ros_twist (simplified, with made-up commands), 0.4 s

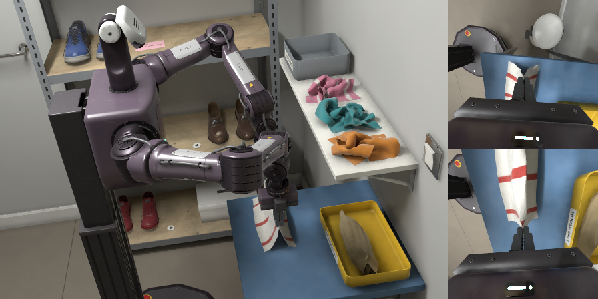R 445 -154 110, 0 0 -100, 100 0 0, 2. L 448 77 110, 0 1 -100, 100 1 0, 2. Base. Camera 240 -1318 1207, 4 82 -57, 99 -12 -9

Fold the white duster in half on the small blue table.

right_twist: {linear: {x: -0.007, y: 0.003, z: 0.087}, angular: {x: 0.00, y: 0.00, z: 0.00}}
right_gripper: {position: 0.000}
left_twist: {linear: {x: -0.011, y: 0.001, z: 0.088}, angular: {x: 0.00, y: 0.00, z: 0.00}}
left_gripper: {position: 0.000}
cmd_vel: {linear: {x: 0.000, y: 0.000}, angular: {z: 0.000}}
